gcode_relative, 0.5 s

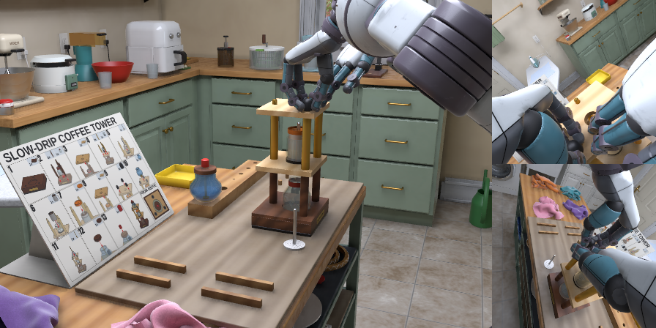R 533 71 315, -10 -14 -98, 58 79 -17, 36, tips 72 128 92, 38 177 120, 6 191 124. L 618 212 326, 1 0 -100, -100 7 -1, 9, tips 23 -35 152, 33 -66 154, 6 -65 153. Base. Camera 158 1355 559, 45 -84 -30, -88 -47 0

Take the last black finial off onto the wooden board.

T1 G91 G1 X-1.2 Y-1.7 Z-18.3 A0.0 B0.0 C0.0 S35.7
T1 M100 (middle) 0.2 0.9 -0.9
T2 G91 G1 X-0.2 Y0.0 Z1.8 A0.0 B0.0 C0.0 S0.0
T2 M100 (thumb) -1.7 -0.1 -0.1
